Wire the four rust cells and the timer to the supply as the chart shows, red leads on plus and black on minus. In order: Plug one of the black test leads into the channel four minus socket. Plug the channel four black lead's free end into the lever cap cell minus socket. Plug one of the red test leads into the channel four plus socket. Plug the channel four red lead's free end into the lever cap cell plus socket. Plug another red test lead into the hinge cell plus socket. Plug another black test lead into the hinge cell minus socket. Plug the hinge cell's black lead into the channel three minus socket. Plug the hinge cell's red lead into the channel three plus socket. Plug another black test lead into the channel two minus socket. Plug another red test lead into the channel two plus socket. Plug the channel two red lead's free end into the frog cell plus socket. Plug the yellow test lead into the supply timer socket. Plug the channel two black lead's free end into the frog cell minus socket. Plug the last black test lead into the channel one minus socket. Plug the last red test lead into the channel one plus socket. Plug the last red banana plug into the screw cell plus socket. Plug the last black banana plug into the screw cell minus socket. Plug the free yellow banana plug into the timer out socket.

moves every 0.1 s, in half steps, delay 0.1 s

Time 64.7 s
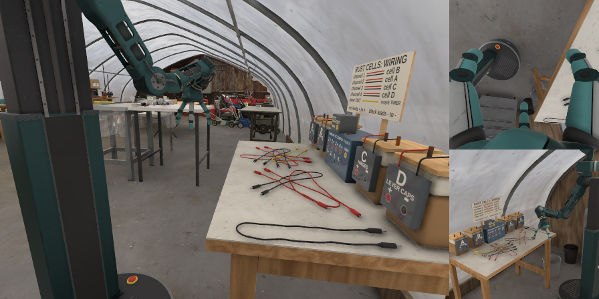C515 R468535499500600500589500454148t500416653i573542653m427542653e441493443

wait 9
R505500496
R531500481502506499500t500506500i495497500m505497500
R564502461505514496500t500512500i490494500m510494500
R595502435508520494500i490494500m510494500
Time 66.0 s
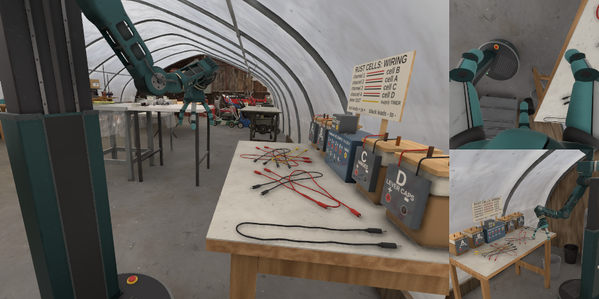C515 R472535497501600501587500451145t500419653i570540653m430540653e442493442

R613502414506526492500t500509500i491495500m509495500
R614502400506528492500t500506500i491495500m509495500
R608504389507526489500t500505500i491495500m509495500
R597504383505526488500t500505500i491495500m509495500
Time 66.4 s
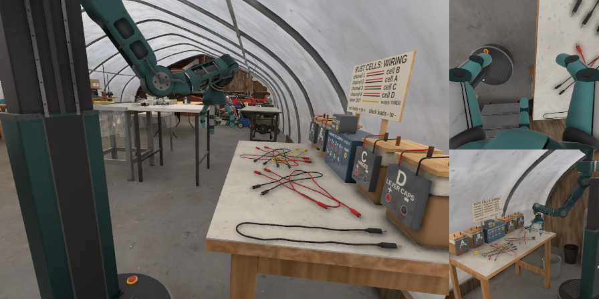C515 R497535477507600506576499435118t500431653i558533653m442533653e450493432

R589502377504526489500t500507500i491495500m509495500
R579500370502526490500t500508500i490495500m509495500
R569500362501526489500t500508500i490494500m510494500
R558500356500528487500t500508500i490494500m510494500
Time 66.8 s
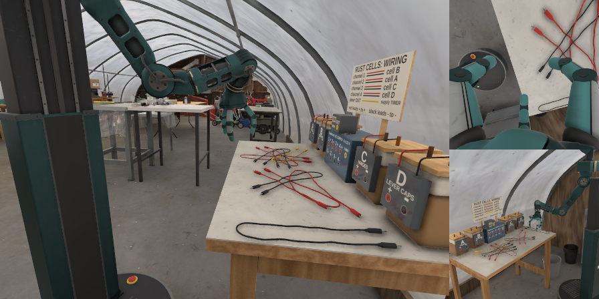C515 R516536449516598507561496421096t500439653i547527653m453527653e455494419

R547500355500528487500t500508500i490494495m510494496
R535500352500526487500t500508499i490494490m510494490
R525502350498526488500t500508499i490494486m510494486
R512502348497526490500t500511496i490494488m510494488
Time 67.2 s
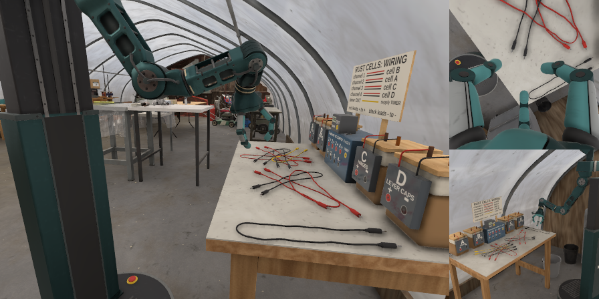C515 R526536416526596504543492410069t500449652i534519646m466520647e455495406

R502500348497526490500t500512492i490494493m510494493
R489500349497526490500t500511489i491495497m509495497
R479500349495526491500t500512488i494497499m508495499
R468498351495526491500t500511491i495497499
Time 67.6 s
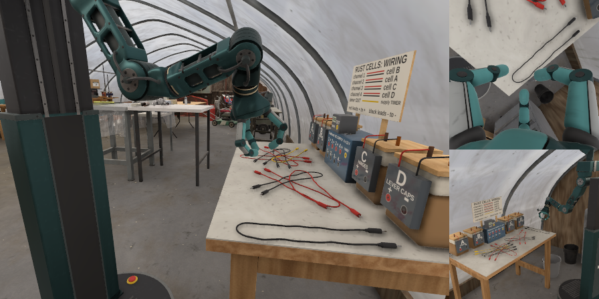C515 R526536382533594496524488404043t500463643i522513637m477513637e452495393

R459498353494526490500t500509495
R446500357492524491500t500506499i497498500
R436498363492524494500t500505500
R426498366492526494500t500504500
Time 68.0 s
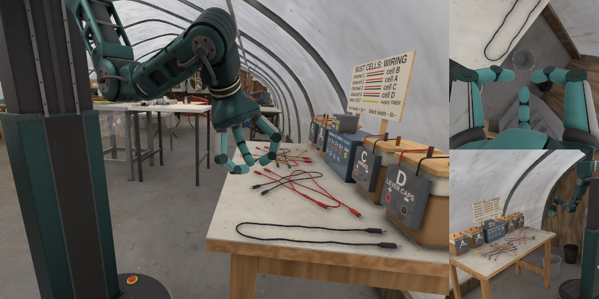C515 R516536350538591486504483402029t500474637i519511636m481511637e445495382

R418498373492526494500i499499499m502499499
R408498379490526495500t500503498i497498497m505497497
R400498386490526495500t500500499i499500500m501499499
R391498393490526495500t500501500i501501501m499501500
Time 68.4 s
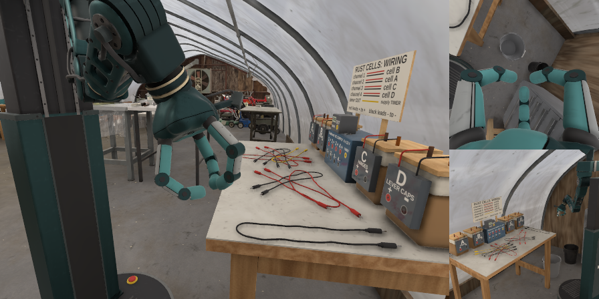C515 R496535321539588473484478404023t500478636i516509635m484509635e436495373

R386498403489524496500
R378498412490524498500t500501501
R372498420490526498500
R367498430490526498500
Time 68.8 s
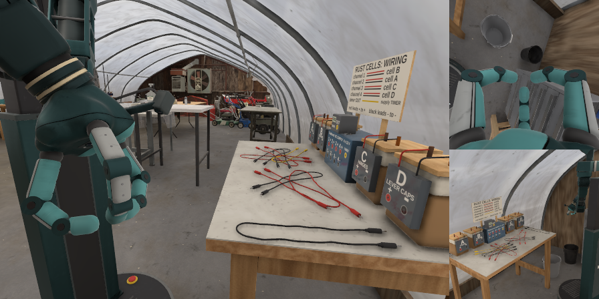C515 R470534300536585460466472410025t500479636i518510636m482510636e425496368

R362498439490524501500
R357498449490524501500
R354498459490526501500
R353498470491526502500
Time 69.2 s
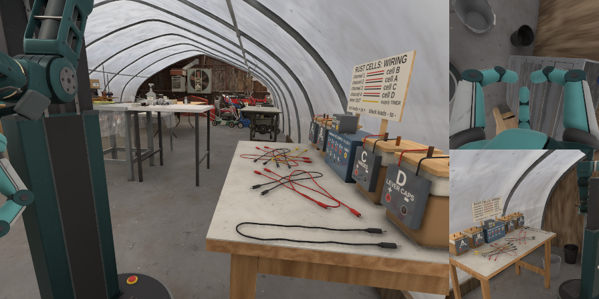C515 R438534286528581448450467420025t500479636i518510636m482510636e413496366

R348498479490524503500
R348498491490524503500
R348498501490524503500
R350496512491524505500
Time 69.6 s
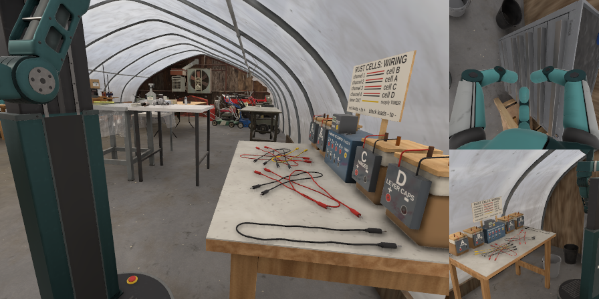C515 R405533282517577438437461433025t500479636i518510636m482510636e401497368

R351496522494526505500
R358496531494524505500
R371498536492522506500
R401498535494518505500
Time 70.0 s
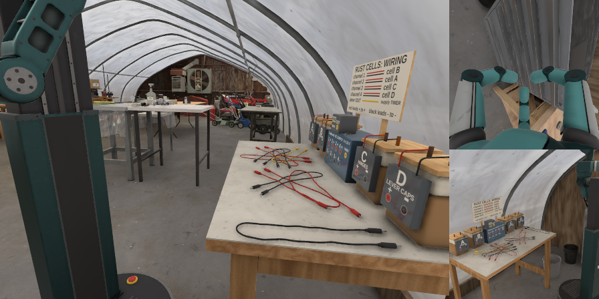C515 R372532288503574432427455448025t500479636i518510636m482510636e391497372

R433498526497512503500
R465500514
R491500505500502503500
hold
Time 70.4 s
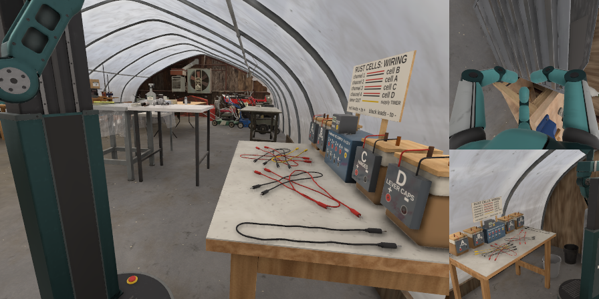C515 R359532293497572431424453454025t500479636i518510636m482510636e386497376

hold
R502502499
R500508500e500508500
R500518500e500520500
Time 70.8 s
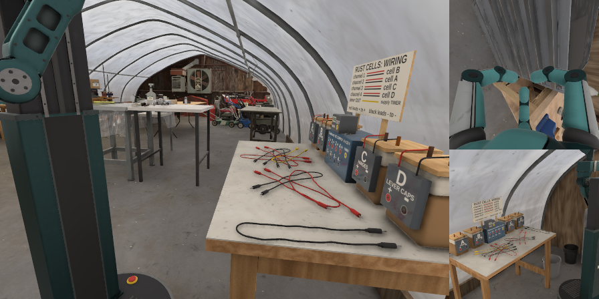C515 R359533292496572431425452455025t500479636i518510636m482510636e387497376

R500532500e500534500
R500544500e500542500
R500552500e501544502
R500550500e501542502
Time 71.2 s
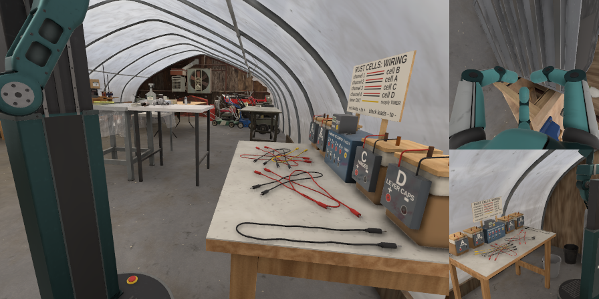C515 R359541292496572431425452455025t500479636i518510636m482510636e387504376

R500544500e500540500
R501540502e500540500
R500538500e500540500
R500540500e500540500
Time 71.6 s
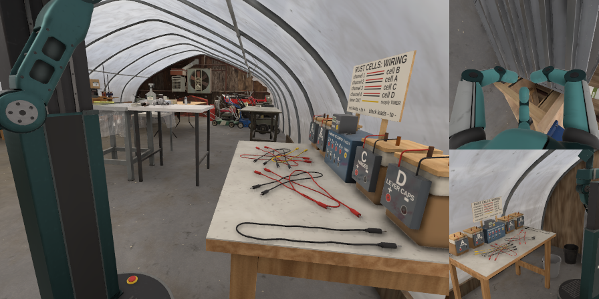C515 R359551292496572431425452455025t500479636i518510636m482510636e387513376

R500540500e500540500
R500538500e500540500
R500538500e500540500
R500538500e500540500
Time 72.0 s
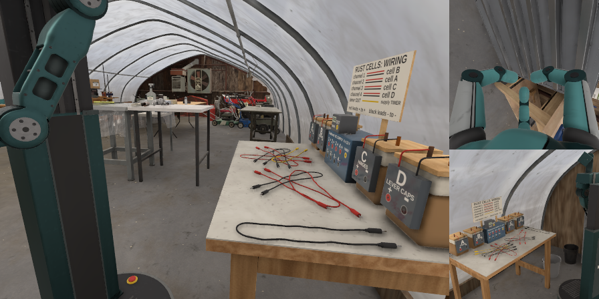C515 R359560292496572431425452455025t500479636i518510636m482510636e387522376

R501534502e500540500
R501524502e499536498
R500510500
hold
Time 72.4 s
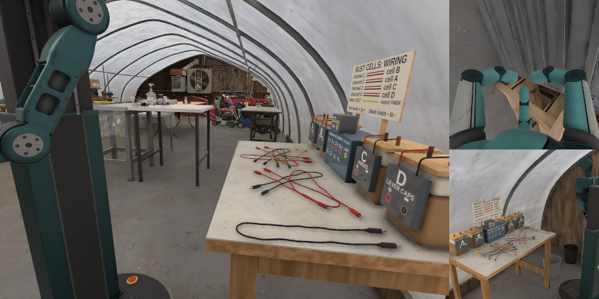C515 R359566293496572431425452455025t500479636i518510636m482510636e387530376

hold
hold
hold
B501500502
B503500508
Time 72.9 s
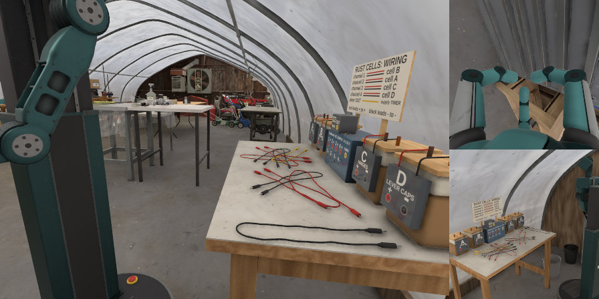C515 R359566292496572431425452455025t500479636i518510636m482510636e387531376

B506500518
B510500528
R504500499 B513500537
B516501545
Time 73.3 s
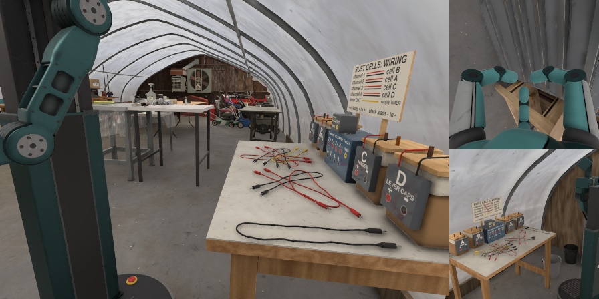C515 R367566290500572431427452451025t500479636i518510636m482510636e391531375

B519501552
R503500500 B521501558
B523501564
B526502570
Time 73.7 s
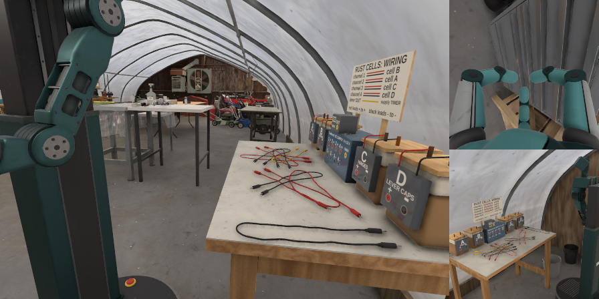C515 R395566284510572431435452440025t500479636i518510636m482510636e405531372

B527502574
R503500500 B528502577
B529502578
B529502579
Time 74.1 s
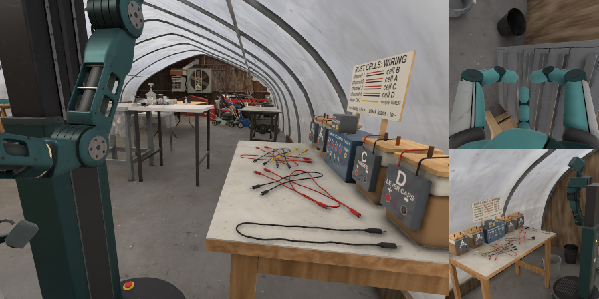C515 R436566284525572435451452427025t500479636i518510636m482510636e426531371

B529502579
B529502579
B528502576
B526502572
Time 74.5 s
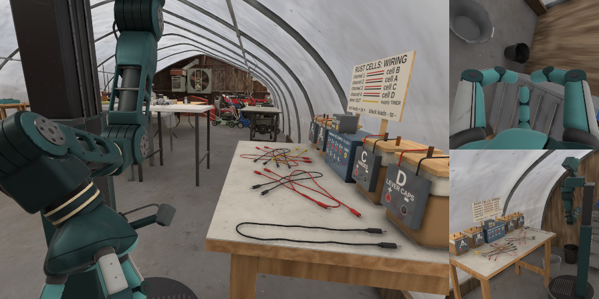C515 R479566294540572444470452417025t500479636i518510636m482510636e448531376

B524502568
B523502561
B521502555
B518501548
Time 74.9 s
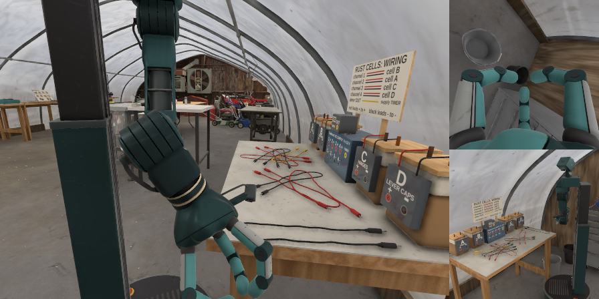C515 R514566311551572453488452413025t500479636i518510636m482510636e466531385

R497500500 B515501540
B512501532
B508501524
B505501515
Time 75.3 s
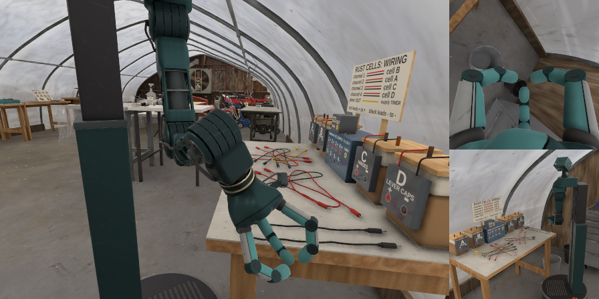C515 R533566325557572460499452412025t500479636i518510636m482510636e476531392

R497500497
B501501501
B502501500
B503501501
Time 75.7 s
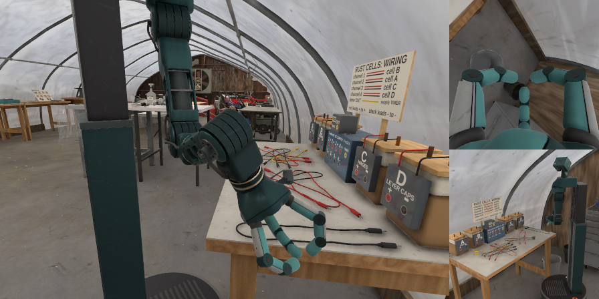C515 R536566328558572462501452412025t500479636i518510636m482510636e478531393

B505501500
B506501500
B507501499
B508501499
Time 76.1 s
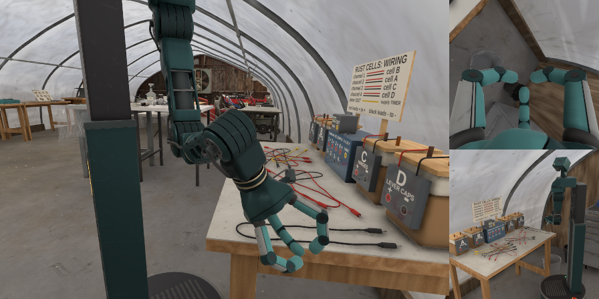C515 R538566329558572462502452412025t500479636i518510636m482510636e479531394

B509501499
B510501498
B510501498
B510501498
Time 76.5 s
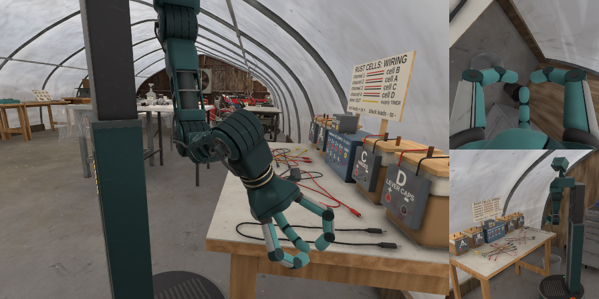C515 R541566331558572462502452412025t500479636i518510636m482510636e483531397

B510501499
B510501499
B510501498
B509501498
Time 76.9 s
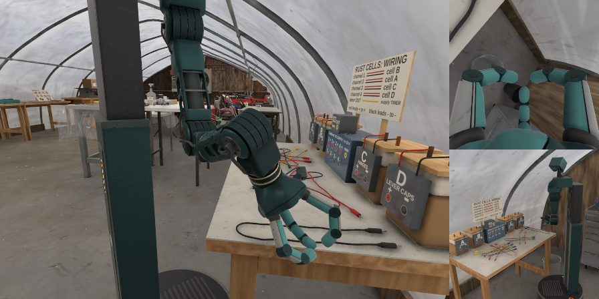C515 R545566334558572462502452412025t500479636i518510636m482510636e486531399

B508501498
B507501499
B506501499
B505501500
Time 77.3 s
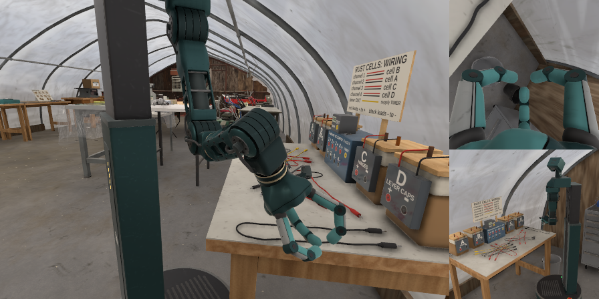C515 R548566335558572462502452412025t500479636i518510636m482510636e489531401

B503501500
B502501500
hold
hold
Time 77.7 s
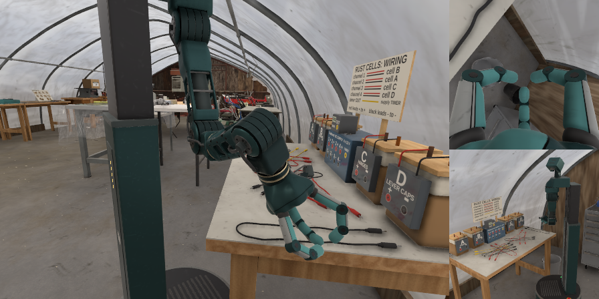C515 R549566336558572462501452412025t500479636i518510636m482510636e491531402

hold
B500500500
hold
hold
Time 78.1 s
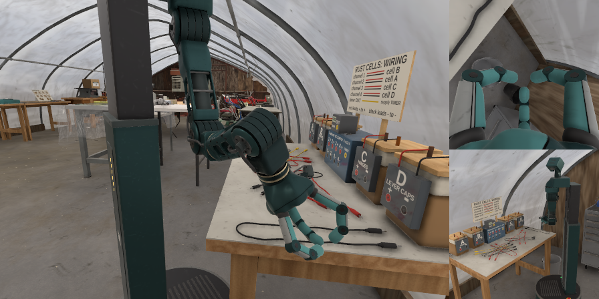C515 R549566336558572462501452412025t500479636i518510636m482510636e491531402

hold
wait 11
R518500511501498502500
R536500524504498502500
R558500537508496503500
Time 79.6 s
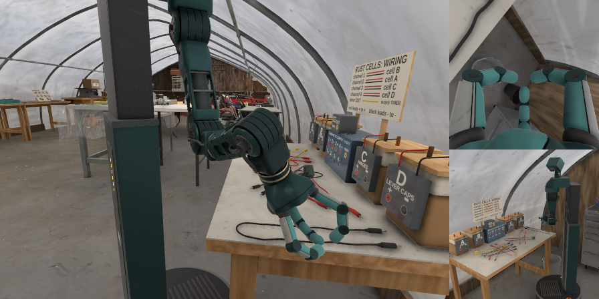C515 R550566337558572462502453412025t500479636i518510636m482510636e491531402

R574500547511492504500
R585500554514490507500
R586502555516490507500
R581504552518488509500
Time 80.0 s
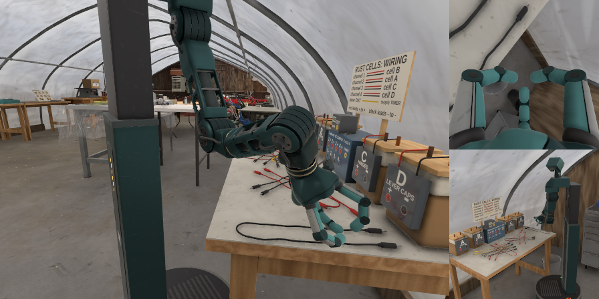C515 R566566347557577471508460409025t500479636i518510636m482510636e499528402

R570508545518488511500
R550516531512490511500
R530524519508492506500
R513518510
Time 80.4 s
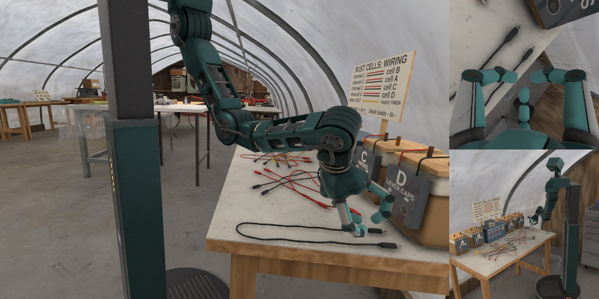C515 R581569357552584485518472406025t500479636i518510636m482510636e511522398

R503508503
hold
hold
hold
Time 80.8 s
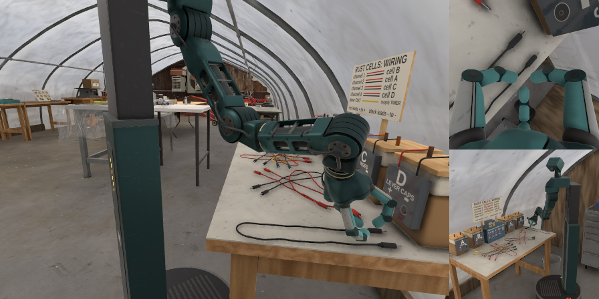C515 R583572358551585487520474406025t500479636i518510636m482510636e512521398

R518512493
R536522487500502500500
R542524488
R538522492500502500500
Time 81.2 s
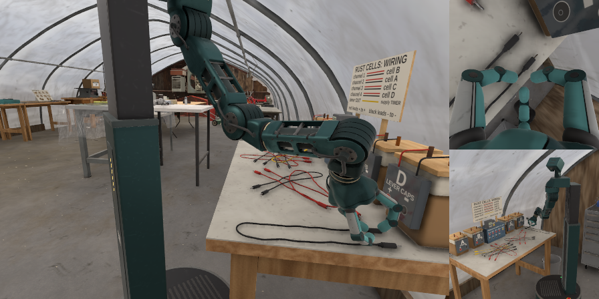C515 R586574357551585487519474405025t500479636i518510636m482510636e515518396

R522520495
R504520499
R497520500
R499514498
